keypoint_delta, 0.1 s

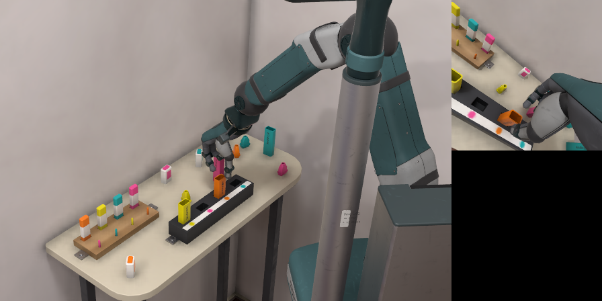R 19 980 1372, 13 99 -10, -68 16 71, 22, tips 15 22 125, 15 72 126, 7 44 74. Base. Camera 1083, 2 56 83, 100 -3 0

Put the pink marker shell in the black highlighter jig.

R508491533479491455490500472t500499500i500501500m500500500 B500500500
